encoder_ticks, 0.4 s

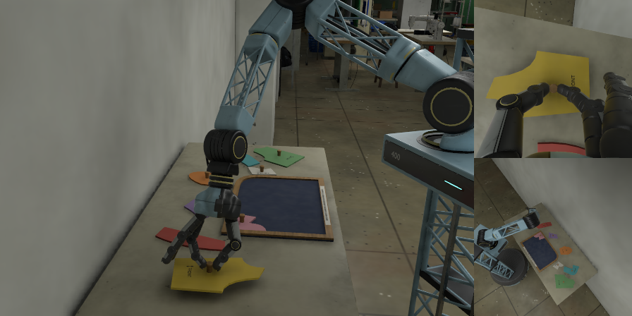R joints 55 60 49 117 -65 20 56, 670 -60 59, 24 32 -92, 93 -36 11, 11, tips 0 -18 176, 30 101 174, 0 17 178, -30 99 175. Torso joints 581. Camera 941 917 681, -31 -89 -34, -95 32 1
2670,2735,2608,3384,1310,2275,2688,11,0,-18,176,30,101,174,0,17,178,-30,99,175,581

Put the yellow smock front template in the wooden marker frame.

2623,2605,2514,3458,1326,2158,2874,0,0,-3,170,30,101,174,0,-5,168,-30,98,175,580
